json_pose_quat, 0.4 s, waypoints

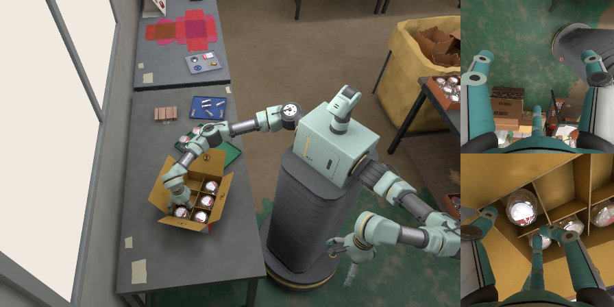R 574 -346 935, -13 4 -99, -93 34 13, 50, tips 0 -76 146, 10 6 147, -10 6 146. L 383 344 1241, 0 0 -100, 0 -100 0, 142, tips 0 82 147, 71 -41 147, -71 -41 147. Base. Camera 953 399 2345, -41 -46 -78, -74 67 -1
{"right": {"position": [0.574, -0.346, 0.935], "rotation": [0.039, 0.571, -0.819, -0.054], "gripper": 0.050, "thumb": [0.000, -0.076, 0.146], "index": [0.010, 0.006, 0.147], "middle": [-0.010, 0.006, 0.146]}, "left": {"position": [0.383, 0.344, 1.241], "rotation": [0.000, -1.000, 0.000, 0.000], "gripper": 0.142, "thumb": [0.000, 0.082, 0.147], "index": [0.071, -0.041, 0.147], "middle": [-0.071, -0.041, 0.147]}, "base": [0.000, 0.000, 0.000]}

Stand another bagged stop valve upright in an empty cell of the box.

{"right": {"position": [0.574, -0.345, 1.074], "rotation": [0.040, 0.571, -0.818, -0.055], "index": [0.010, 0.006, 0.146]}, "left": {"position": [0.383, 0.343, 1.241], "rotation": [0.001, -1.000, 0.000, 0.000]}}
